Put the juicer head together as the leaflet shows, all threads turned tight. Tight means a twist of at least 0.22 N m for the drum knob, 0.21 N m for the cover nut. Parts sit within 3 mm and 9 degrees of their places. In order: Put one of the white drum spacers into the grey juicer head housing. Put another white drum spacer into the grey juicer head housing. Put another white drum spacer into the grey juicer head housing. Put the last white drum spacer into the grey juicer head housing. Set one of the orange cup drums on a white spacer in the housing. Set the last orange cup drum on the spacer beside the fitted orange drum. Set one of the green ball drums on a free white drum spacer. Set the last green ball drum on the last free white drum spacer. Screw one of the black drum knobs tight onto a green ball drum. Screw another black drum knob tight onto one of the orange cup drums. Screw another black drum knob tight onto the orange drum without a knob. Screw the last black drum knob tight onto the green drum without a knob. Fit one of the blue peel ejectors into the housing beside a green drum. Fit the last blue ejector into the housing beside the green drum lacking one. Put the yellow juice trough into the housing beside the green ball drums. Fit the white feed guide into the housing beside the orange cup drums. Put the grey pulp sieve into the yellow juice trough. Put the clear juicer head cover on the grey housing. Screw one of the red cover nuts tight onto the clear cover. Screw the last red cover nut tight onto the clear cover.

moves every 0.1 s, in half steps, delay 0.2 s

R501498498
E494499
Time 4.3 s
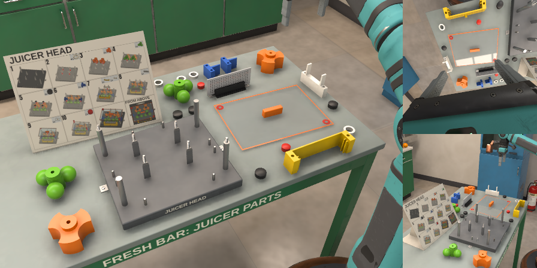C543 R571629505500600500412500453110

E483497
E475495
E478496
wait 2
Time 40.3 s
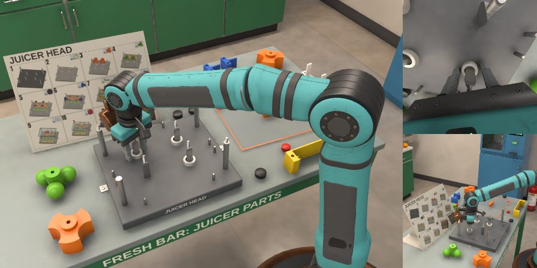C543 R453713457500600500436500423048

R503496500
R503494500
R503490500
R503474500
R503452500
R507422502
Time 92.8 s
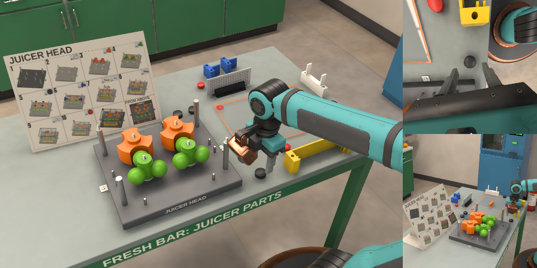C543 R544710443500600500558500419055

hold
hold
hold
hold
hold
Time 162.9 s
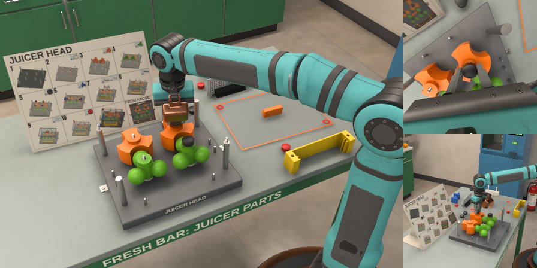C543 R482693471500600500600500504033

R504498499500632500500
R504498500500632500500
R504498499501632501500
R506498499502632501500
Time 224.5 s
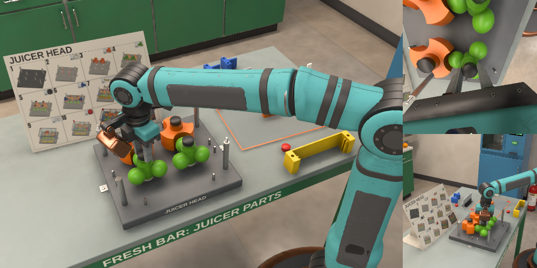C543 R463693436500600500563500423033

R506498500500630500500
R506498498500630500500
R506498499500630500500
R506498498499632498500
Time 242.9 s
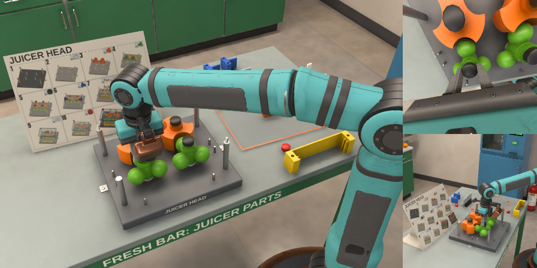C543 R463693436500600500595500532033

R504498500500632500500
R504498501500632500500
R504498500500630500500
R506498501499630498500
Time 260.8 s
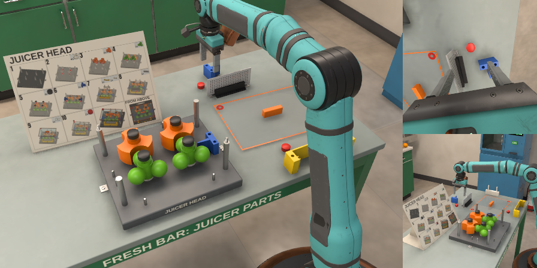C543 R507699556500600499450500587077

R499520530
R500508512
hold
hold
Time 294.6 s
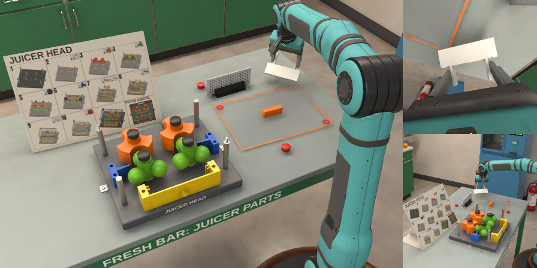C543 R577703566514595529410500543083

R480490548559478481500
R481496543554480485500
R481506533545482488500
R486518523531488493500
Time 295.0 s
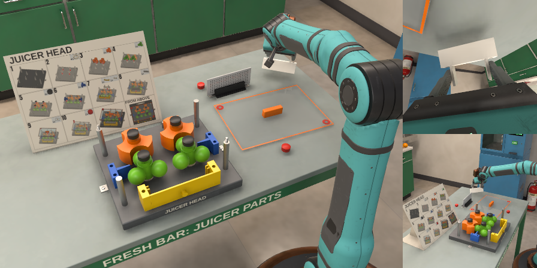C543 R574701576520575563404501530083

R489522513520492497500
R495518505
R498512500504498499500
R499508496
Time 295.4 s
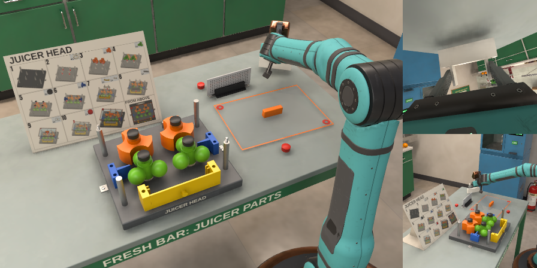C543 R571704581518558580402500521083

R499508496502500500515
hold
R500502498500500500500
hold
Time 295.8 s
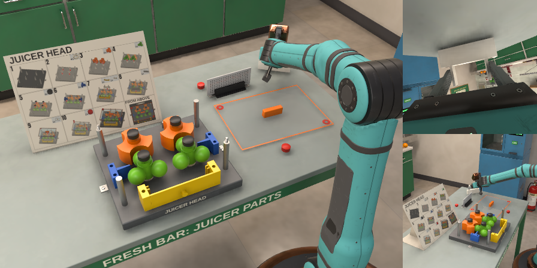C543 R570706581517556581402500521091

hold
R502496498
hold
hold
hold
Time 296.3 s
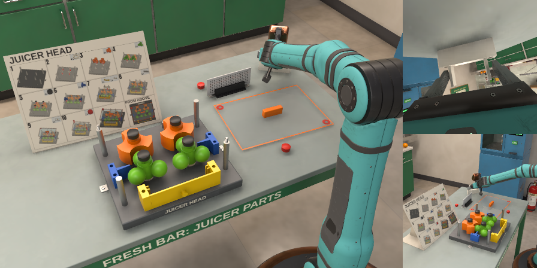C543 R571707581517556581402500521098

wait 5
R502494500
R502490500
R500476500
R500462498
R500446498
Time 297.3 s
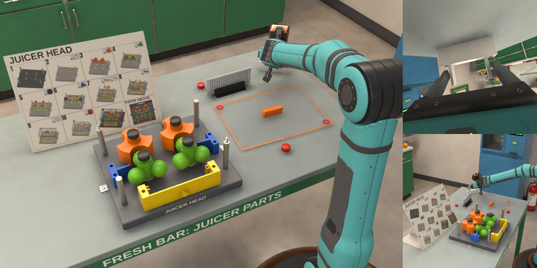C543 R571706582517556581402500521098

R500436498496500501500
R500438498488500502500
R502448498478500505500
R502468498465500507500
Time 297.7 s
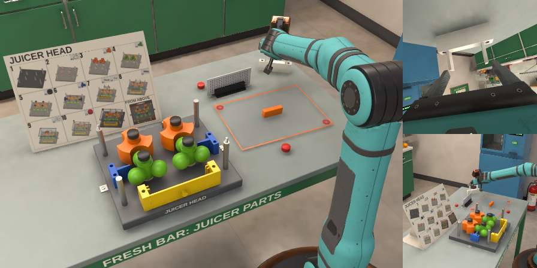C543 R571697582517557580402500521098

R500484498453500510500
R497498497443500512500
R495506495439500513500
R496506493437500514500
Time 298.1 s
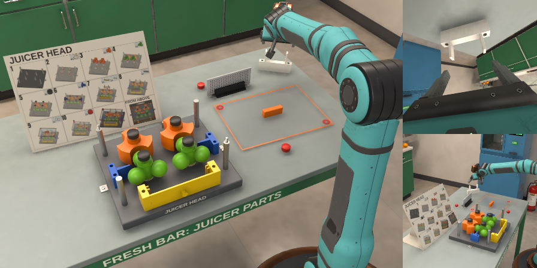C543 R571692582514575565402500521098

R498504490437500514500
R498502490439500513500
R498502490441500513500
R498504492451500510500
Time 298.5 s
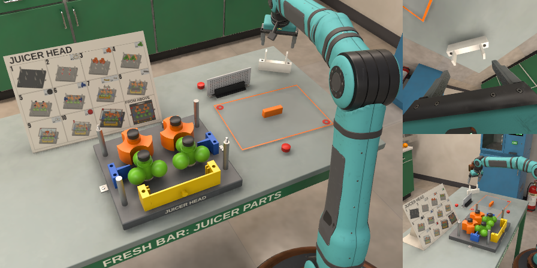C543 R571693581507595531402500521098

R501504494463500508500
R501502494478500503500
R501500496488500500500
hold
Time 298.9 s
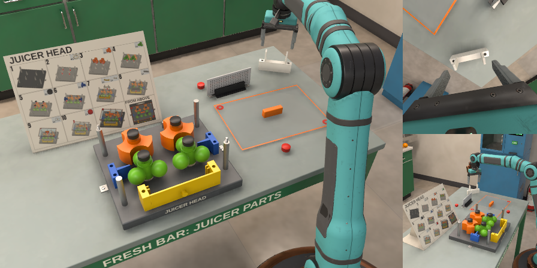C543 R570694580500600503402500520098

hold
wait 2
R500498498500498500500
R500498498502492500500
R499498496502478502500
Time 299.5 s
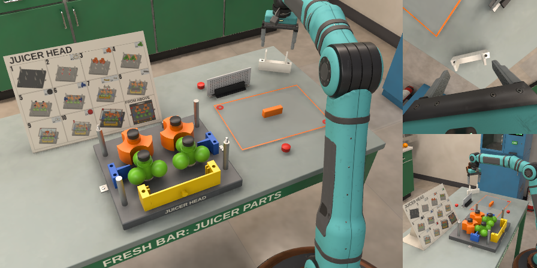C543 R570694580500600500402500520098

R499498496500462500500
R499498496500440500500
R498500498500422500500
R498500498500410500500
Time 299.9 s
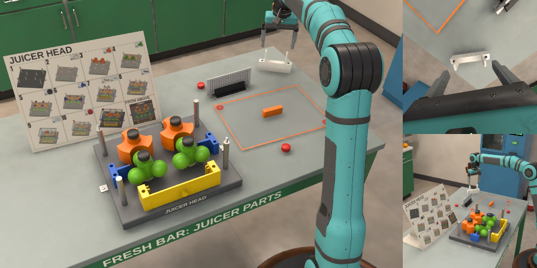C543 R570695580500600500400500508098

R500500498500404500500
R501500498500402500500
R500500496500402500500
R498500496500406500500
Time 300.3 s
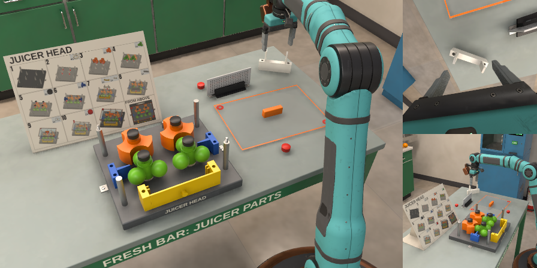C543 R570695580500600500410500456098

R498500496500410500460
R499500498500424500460
R501498497500440500460
R499498498500462500465
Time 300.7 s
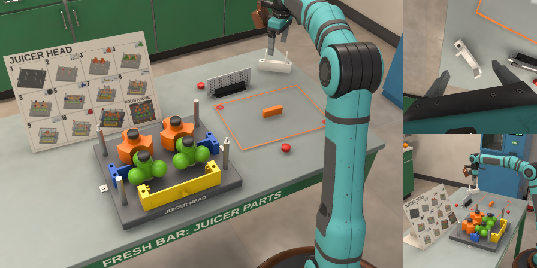C543 R570696579500600500451500413097

R499498496500480500500
hold
hold
R500496498
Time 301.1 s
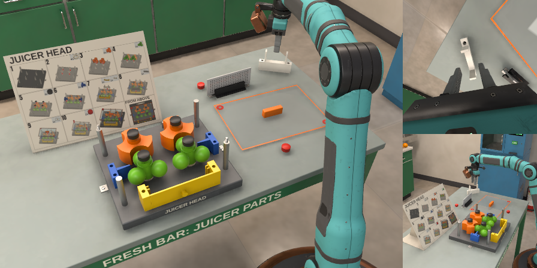C543 R570696579500600500478500402040

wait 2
R500508500502498500500
R502522500
R502540500
R502552498
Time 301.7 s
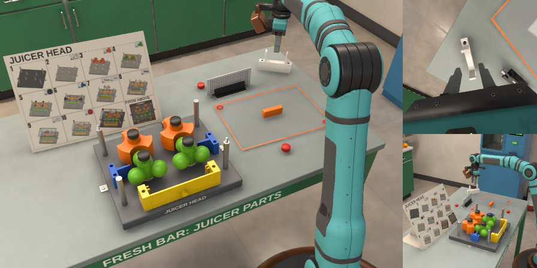C543 R570697580500600500479500402040

R500562498
R500564498
R500554498
R500538498
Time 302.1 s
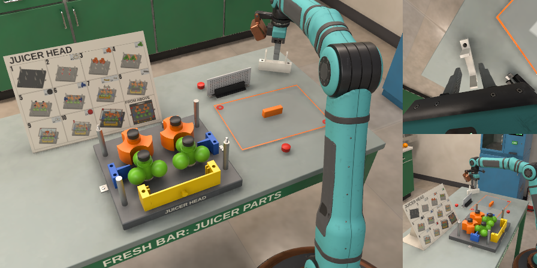C543 R571706580500600500479500402040

R499520496
R499510496500500502460
hold
R500500498
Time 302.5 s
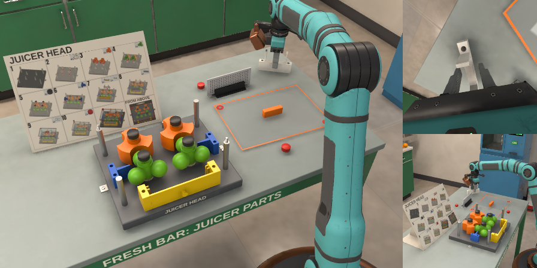C543 R571714580500600500479500402040

hold
hold
R497494497
R495488495500498500500
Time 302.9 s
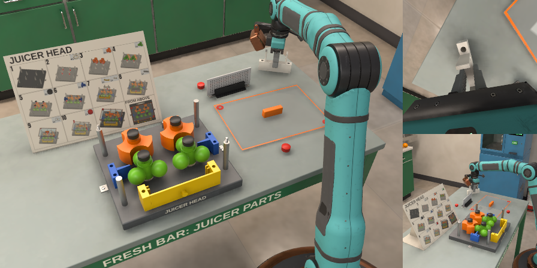C543 R571715580499600500479500402017

R487470486
R477448476500496500500
R457424462500494500500
R443406448500490500500
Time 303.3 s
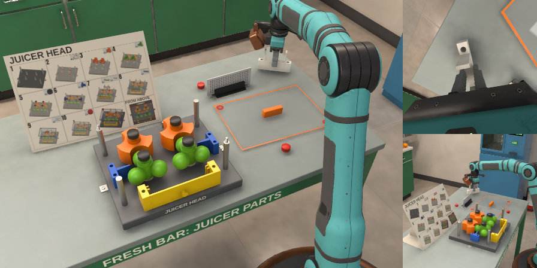C543 R569712579499600500480500402017

R427402436500488500500
R421410428500486500500
R409430419500486500500
R402452414500484500500
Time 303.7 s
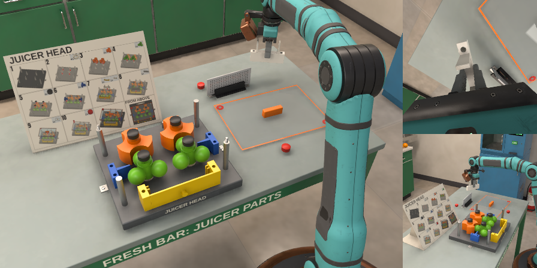C543 R559696569500600500486500401017

R396472406500482500500
R392486404498482500500
R389494401498482500500
R386498402498482500500
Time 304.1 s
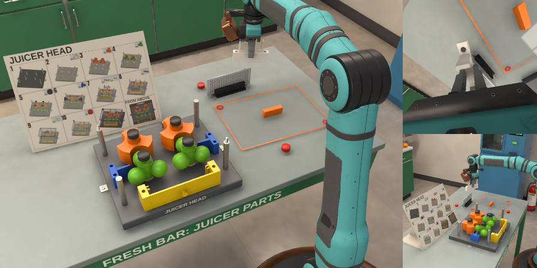C543 R541689554500600501497501400017

R387498401500480502500
R388498400500480502500
R389498400500482502500
R388498400500482502500
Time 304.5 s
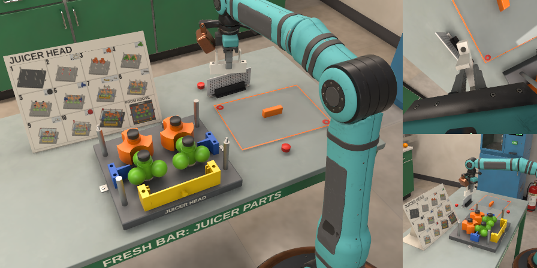C543 R520689536501600500509500400017

R388500400500482502500
R388500401500482502500
R389502401498482500500
R389506402498480500500
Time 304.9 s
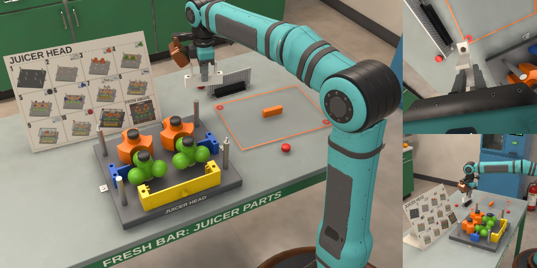C543 R500689518500600501520501402017

R391514402498480501500
R392524405499482502500
R397534408499484502500
R403540415499484502500
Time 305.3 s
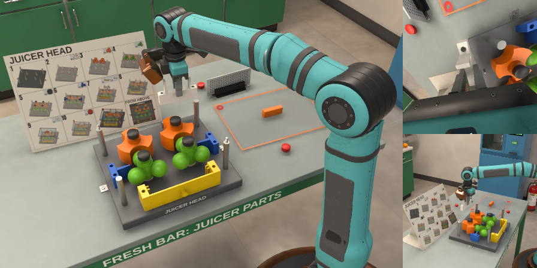C543 R480690500501600500532500405017

R420538429499486502500
R439532444499490502500
R461520465499494502500
R480510482
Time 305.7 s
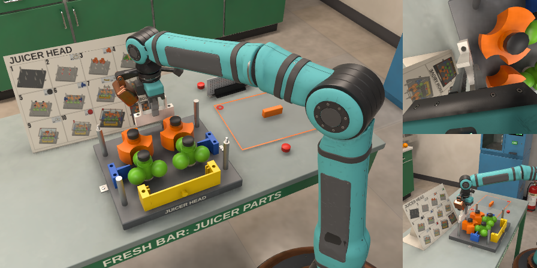C543 R463697486501600501541500409017

hold
R499498497
hold
hold
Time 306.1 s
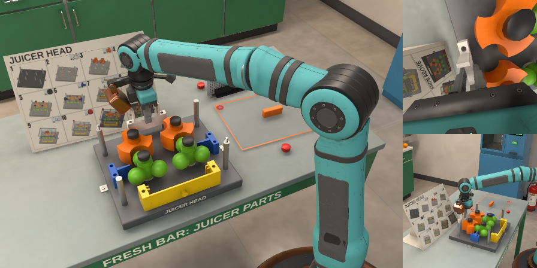C543 R459700482500600500543500410017

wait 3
R504496500
R506496501
hold
hold
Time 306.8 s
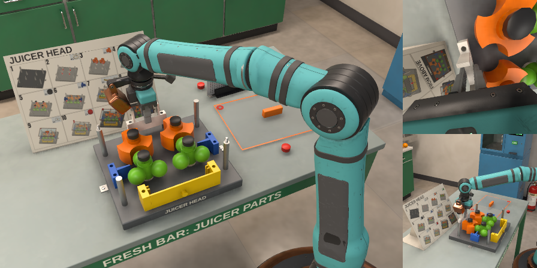C543 R459700482500600500543500410017

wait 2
R502500501500498500500
R502502501
R502506501
R502508501
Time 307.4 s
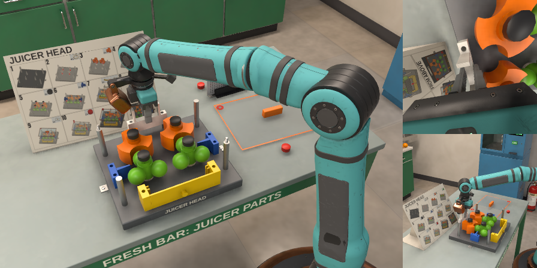C543 R459700483500600500543500410017

R502510501
R503510499
R503510499
R503510499
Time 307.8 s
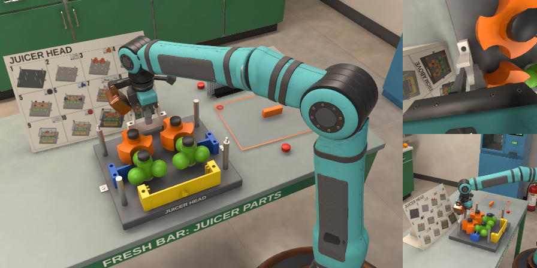C543 R459702483500600500543500410017

R503510499
R503510499
R503508499
R503504499
